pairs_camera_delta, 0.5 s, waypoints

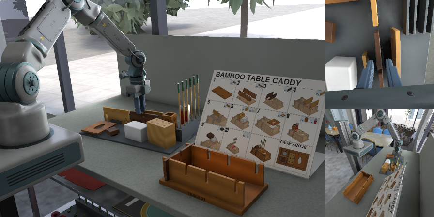R -95 7 1438, 7 94 32, 55 -31 78, 22. Base. Camera 1345, -7 -95 -32

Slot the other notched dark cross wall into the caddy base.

position x=+2 y=+19 z=+6 rotation rx=+0.2 ry=-0.2 rz=+0.0 | base forward=+0 left=+0 turn_left=+0.0
